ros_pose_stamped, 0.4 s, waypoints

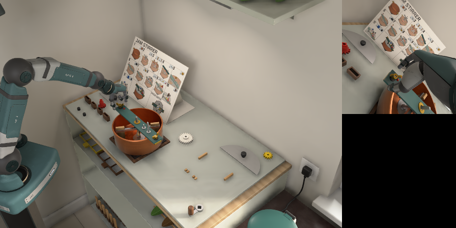R 249 543 153, 0 3 -100, 37 93 3, 37, tips 15 10 124, 15 82 125, 6 43 72. Base. Camera 1031 -691 1270, -30 71 -64, 93 36 -4
pose: {position: {x: 0.2492, y: 0.5434, z: 0.1527}, orientation: {x: -0.188, y: -0.982, z: -0.016, w: 0.003}}
gripper: {position: 0.0374}
thumb: {thumb_x: 0.0152, thumb_y: 0.0102, thumb_z: 0.1245}
index: {index_x: 0.0154, index_y: 0.0821, index_z: 0.1254}
middle: {middle_x: 0.0062, middle_y: 0.0431, middle_z: 0.0716}
base: {forward: 0.0000, left: 0.0000, turn_left: 0.000}

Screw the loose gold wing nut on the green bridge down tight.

pose: {position: {x: 0.2484, y: 0.5345, z: 0.1527}, orientation: {x: -0.187, y: -0.982, z: -0.016, w: 0.004}}
gripper: {position: 0.0376}
thumb: {thumb_x: 0.0153, thumb_y: 0.0101, thumb_z: 0.1246}
index: {index_x: 0.0152, index_y: 0.0830, index_z: 0.1254}
middle: {middle_x: 0.0063, middle_y: 0.0433, middle_z: 0.0744}
